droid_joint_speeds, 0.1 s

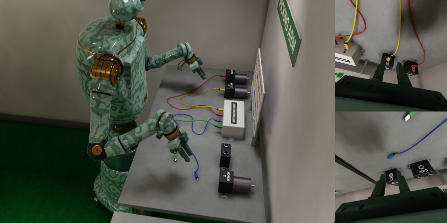R joints 2 42 -9 130 54 -102 70, 420 -326 929, 54 -9 -84, 13 99 -2, 30. L joints -1 22 6 131 51 -110 53, 420 339 937, 57 8 -82, -15 99 -1, 30. Torso joints 381. Base. Camera 521 -1284 1932, -15 77 -62, 98 19 -1

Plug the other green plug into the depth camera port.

[-0.02, 0.01, 0.01, 0.02, 0.00, 0.00, 0.01, 0.73, -0.02, 0.00, 0.01, 0.02, 0.00, 0.00, 0.00, 0.73, 0.000, -0.002, -0.195, 0.00]
